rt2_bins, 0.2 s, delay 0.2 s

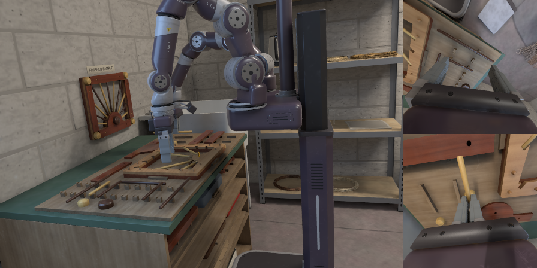R 519 -298 89, 7 0 -100, -2 100 -1, 8. L 289 331 160, 0 0 -100, -29 96 0, 94. Base. Camera -120 1217 435, 31 -92 -22, -95 -29 -10

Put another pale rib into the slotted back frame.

0 118 170 128 128 129 135 254 128 128 128 128 128 128 0 128 128 128
